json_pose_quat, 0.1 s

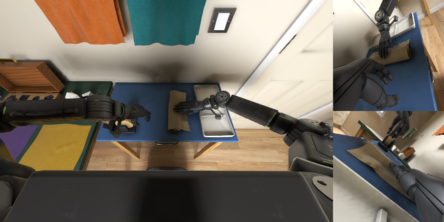R 445 -121 777, 0 34 -94, 4 94 34, 25, tips 47 87 64, 22 120 81, 4 129 86, -15 121 82, -33 103 72. L 344 109 887, 0 0 -100, -57 82 0, 30, tips 13 -18 104, 20 -61 105, 5 -60 105, -9 -34 55, -18 -32 50. Base. Head 0 58. Camera 122 0 1336, 53 0 -85, 0 -100 0
{"right": {"position": [0.445, -0.121, 0.777], "rotation": [0.002, -0.020, -0.984, -0.175], "gripper": 0.025, "thumb": [0.047, 0.087, 0.064], "index": [0.022, 0.120, 0.081], "middle": [0.004, 0.129, 0.086], "ring": [-0.015, 0.121, 0.082], "little": [-0.033, 0.103, 0.072]}, "left": {"position": [0.344, 0.109, 0.887], "rotation": [0.000, 0.297, -0.955, 0.001], "gripper": 0.030, "thumb": [0.013, -0.018, 0.104], "index": [0.020, -0.061, 0.105], "middle": [0.005, -0.060, 0.105], "ring": [-0.009, -0.034, 0.055], "little": [-0.018, -0.032, 0.050]}, "base": [0.000, 0.000, 0.000], "head": [0.002, 1.013]}

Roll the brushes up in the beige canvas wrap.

{"right": {"position": [0.446, -0.122, 0.776], "thumb": [0.047, 0.086, 0.063], "ring": [-0.015, 0.121, 0.083], "little": [-0.034, 0.104, 0.071]}, "left": {"middle": [0.005, -0.061, 0.105], "little": [-0.018, -0.033, 0.049]}}
